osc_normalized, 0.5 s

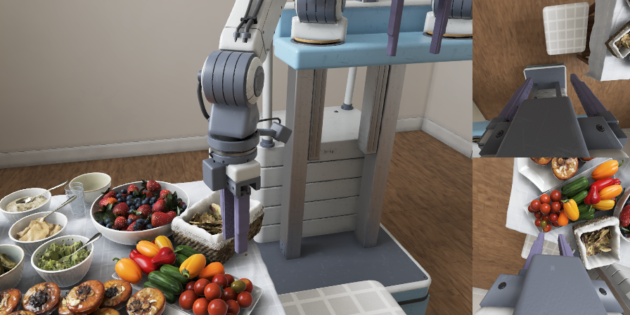R 759 -498 113, -1 1 -100, -96 -28 1, 28. L 558 -109 340, 0 0 -100, 0 -100 0, 80. Camera 1271 -607 491, -88 19 -42, 22 98 0

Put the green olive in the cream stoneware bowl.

[0.052, 0.001, -0.093, -0.009, -0.002, -0.178, 0.36, 0.000, 0.000, 0.000, 0.000, 0.000, 0.000, -1.00]
